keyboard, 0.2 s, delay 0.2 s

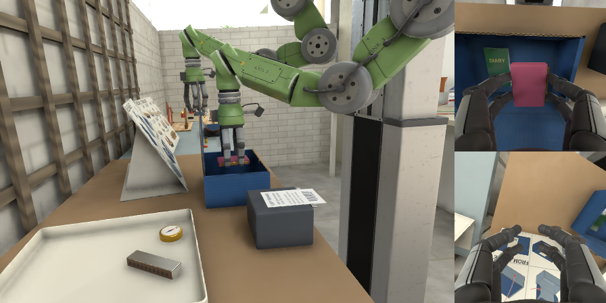R -124 95 1116, 0 100 0, 50 0 -87, 26, tips 18 -21 147, 18 21 146, -18 21 146, -18 -21 146. L 4 207 761, 0 100 0, 9 0 -100, 56, tips 18 35 146, 18 -37 146, -18 -36 147, -18 36 146. Base. Camera 1112, -1 24 97, 100 5 0

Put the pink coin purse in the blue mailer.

R> x1 L> f29 x15
